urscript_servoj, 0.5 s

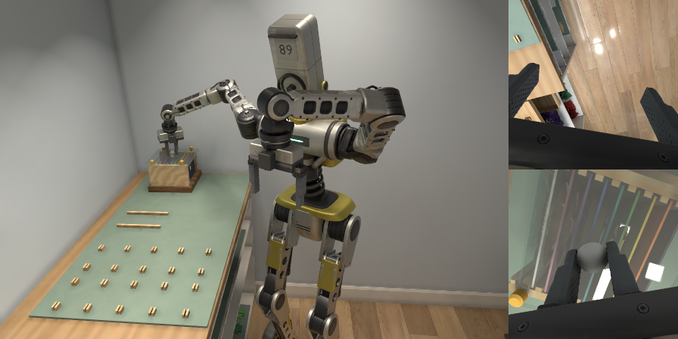R joints 69 130 -97 80 -84 66 70, 8 -732 169, -10 -18 -98, -87 50 0, 29. L joints 134 26 -122 67 -51 98 -147, 500 197 431, 0 0 -100, 0 100 0, 110. Torso joints 448. Base. Camera 1169 655 860, -72 -56 -41, -60 80 -4
servoj([1.2047, 2.2724, -1.6844, 1.3992, -1.4625, 1.1555, 1.2267]) # right
rq_move(188) # right
servoj([2.3471, 0.4540, -2.1246, 1.1743, -0.8877, 1.7087, -2.5686]) # left
rq_move(0) # left
set_torso([0.448])
set_base([0.000, 0.000, 0.0000])

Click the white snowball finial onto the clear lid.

servoj([1.2040, 2.2721, -1.6829, 1.3978, -1.4616, 1.1570, 1.2256]) # right
rq_move(140) # right
